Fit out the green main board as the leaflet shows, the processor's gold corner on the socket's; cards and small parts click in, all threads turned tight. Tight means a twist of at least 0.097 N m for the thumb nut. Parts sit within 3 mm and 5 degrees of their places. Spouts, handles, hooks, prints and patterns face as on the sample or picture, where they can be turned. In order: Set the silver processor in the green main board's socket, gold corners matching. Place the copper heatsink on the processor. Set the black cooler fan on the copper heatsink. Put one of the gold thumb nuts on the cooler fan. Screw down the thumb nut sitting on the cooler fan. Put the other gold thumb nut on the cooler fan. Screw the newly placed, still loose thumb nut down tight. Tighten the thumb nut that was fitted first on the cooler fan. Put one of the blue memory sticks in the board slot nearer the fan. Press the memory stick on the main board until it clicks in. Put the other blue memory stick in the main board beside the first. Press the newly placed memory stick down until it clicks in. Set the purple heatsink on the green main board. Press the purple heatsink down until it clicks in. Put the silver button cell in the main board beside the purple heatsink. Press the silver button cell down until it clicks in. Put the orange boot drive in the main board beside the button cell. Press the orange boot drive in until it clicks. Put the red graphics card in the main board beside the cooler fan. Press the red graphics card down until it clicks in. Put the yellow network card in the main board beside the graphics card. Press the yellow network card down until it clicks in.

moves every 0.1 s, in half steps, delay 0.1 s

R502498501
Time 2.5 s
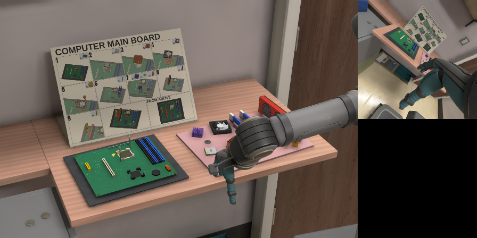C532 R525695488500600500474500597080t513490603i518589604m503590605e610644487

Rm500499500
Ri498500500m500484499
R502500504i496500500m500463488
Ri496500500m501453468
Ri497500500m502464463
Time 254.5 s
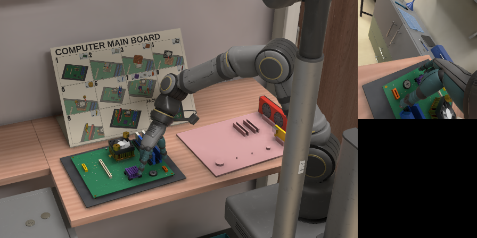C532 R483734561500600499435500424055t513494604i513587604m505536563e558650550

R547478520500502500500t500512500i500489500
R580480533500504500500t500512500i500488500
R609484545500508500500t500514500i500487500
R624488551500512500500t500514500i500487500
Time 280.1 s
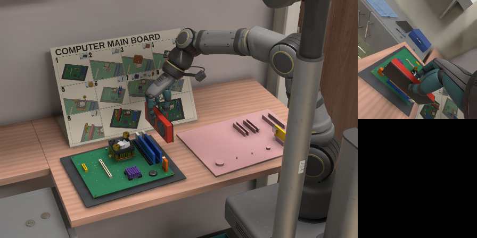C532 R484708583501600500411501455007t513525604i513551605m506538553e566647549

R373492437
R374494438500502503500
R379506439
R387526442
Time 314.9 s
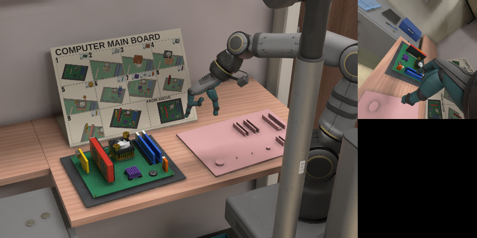C532 R515703578500600500401500490046t513498604i513577607m505537562e604645539

Ri500504498
Ri500503498
Ri500503498
Ri500503498
Ri500504498
Ri500504498
Ri500504498
Ri500504498
Ri500503498
Ri500503498
Ri500503498
Ri500504498
Ri500504498
Ri500504498
Ri500504498
Ri500504498
Ri500503498
Ri500503498
Ri500503498
Ri500504498
Ri500504498
Ri500504498
Ri500504498
Ri500504498
Ri500503498
Ri500503498
Ri500503498
Ri500504498
Ri500504498
Ri500504498
Ri500504498
Ri500504498
Ri500503498
Ri500503498
Ri500503498
Ri500504498
Ri500504498
Ri500504498
Ri500504498
Ri500503498
Ri500503498
Ri500503498
Ri500504498
Ri500504498
Ri500504498
Ri500504498
Ri500504498
Ri500504498
Ri500503498
Ri500503498
Ri500503498
Ri500504498
Ri500504498
Ri500504498
Ri500504498
Ri500503498
Ri500503498
Ri500503498
Ri500504498
Ri500504498
Ri500504498
Ri500504498
Ri500504498
Ri500503498
Ri500503498
Ri500503498
Ri500504498
Ri500504498
Ri500504498
Ri500504498
Ri500504498
Ri500503498
Ri500503498
Ri500503498
Ri500504498
Ri500504498
Ri500504498
Ri500504498
Ri500504498
Ri500503498
Ri500503498
Ri500503498
Ri500504498
Ri500504498
Ri500504498
Ri500504498
Ri500503498
Ri500503498
Ri500503498
Ri500504498
Ri500504498
Ri500504498
Ri500504498
Ri500504498
Ri500504498
Ri500503498
Ri500503498
Ri500503498
Ri500504498
Ri500504498
Ri500504498
Ri500504498
Ri500503498
Ri500503498
Ri500503498
Ri500504498
Ri500504498
Ri500504498
Ri500504498
Ri500504498
Ri500503498
Ri500503498
Ri500503498
Ri500504498
Ri500504498
Ri500504498
Ri500504498
Ri500504498
Ri500503498
Ri500503498
Ri500503498
Ri500504498
Ri500504498
Ri500504498
Ri500504498
Ri500504498
Ri500503498
Ri500503498
Ri500503498
Ri500504498
Ri500504498
Ri500504498
Ri500504498
Ri500503498
Ri500503498
Ri500503498
Ri500504498
Ri500504498
Ri500504498
Ri500504498
Ri500504498
Ri500504498
Ri500503498
Ri500503498
Ri500503498
Ri500504498
Ri500504498
done
